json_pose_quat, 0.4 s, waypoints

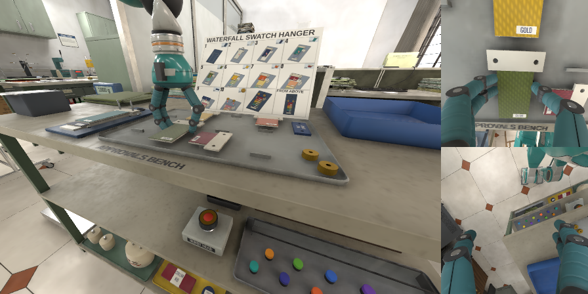R 286 -240 256, 0 -1 -100, 0 100 -1, 126, tips 0 -75 146, 12 74 147, -12 74 147. L 349 365 21, 0 0 -100, 37 -93 1, 53, tips 0 36 145, 12 -35 146, -12 -34 147. Base. Camera 161 61 138, 66 60 -45, 67 -74 0
{"right": {"position": [0.286, -0.240, 0.256], "rotation": [0.002, -0.001, -1.000, 0.004], "gripper": 0.126, "thumb": [0.000, -0.075, 0.146], "index": [0.012, 0.074, 0.147], "middle": [-0.012, 0.074, 0.147]}, "left": {"position": [0.349, 0.365, 0.021], "rotation": [0.002, 0.982, 0.191, 0.001], "gripper": 0.053, "thumb": [0.000, 0.036, 0.145], "index": [0.012, -0.035, 0.146], "middle": [-0.012, -0.034, 0.147]}, "base": [0.000, 0.000, 0.000]}

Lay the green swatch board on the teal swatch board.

{"right": {"position": [0.287, -0.240, 0.256], "rotation": [0.000, -0.001, -1.000, 0.000]}, "left": {"position": [0.349, 0.365, 0.028], "gripper": 0.038, "thumb": [0.000, 0.018, 0.142], "index": [0.012, -0.022, 0.144], "middle": [-0.012, -0.022, 0.145]}}
